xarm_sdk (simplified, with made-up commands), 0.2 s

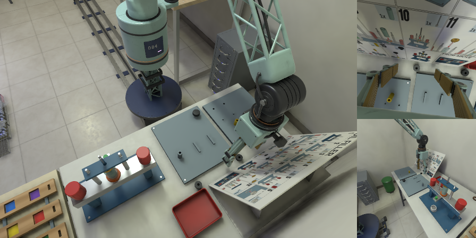R 966 -36 43, 0 0 -100, 0 -100 0, 130. Base. Camera 1126 -412 764, -48 28 -83, 51 86 0
arm.set_servo_cartesian([965.8, -35.9, 43.1, 180.0, 0.1, 0.2])
arm.set_gripper_position(629)
base.move(0.0, 0.0, 0.0)

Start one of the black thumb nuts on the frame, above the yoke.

arm.set_servo_cartesian([965.8, -35.9, 37.1, 179.9, 0.0, 0.2])
arm.set_gripper_position(436)
